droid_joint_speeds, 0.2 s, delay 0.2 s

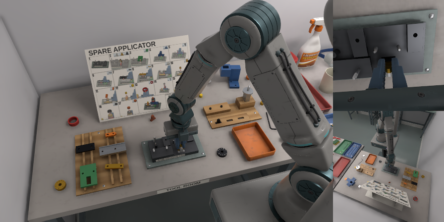R joints -34 35 0 122 -1 23 36, 407 242 845, 0 0 -100, -2 -100 0, 11. Torso joints 538. Base. Camera -194 429 1677, 68 -16 -72, -25 -97 -2

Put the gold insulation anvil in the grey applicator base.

[0.00, 0.02, 0.00, -0.01, 0.00, 0.00, 0.00, 1.00, 0.000, 0.000, 0.000, 0.00]
